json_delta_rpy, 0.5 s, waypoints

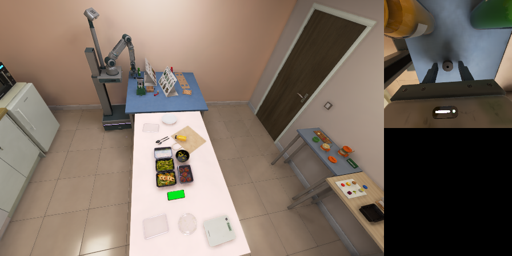R 342 144 27, 0 -1 -100, 100 -1 0, 50. Base. Camera 452 -2323 1430, 27 64 -72, 96 -25 13

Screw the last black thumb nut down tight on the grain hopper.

{"arm": {"position": {"x": -0.3, "y": -0.4, "z": -3.7}, "grip": 0.09}, "base": {"forward": 0.1, "left": 0.0, "turn_left": 0.0}}
